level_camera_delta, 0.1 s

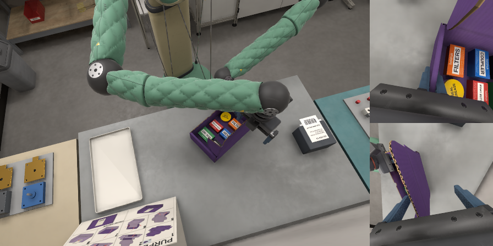R 183 683 276, -1 100 0, 66 0 -75, 110. L 189 923 460, 38 82 -43, -75 0 -66, 9. Base. Camera 1802, -7 91 41, 100 8 0

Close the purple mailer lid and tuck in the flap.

R501535500500500500500 L500506499499500499496 B500500500
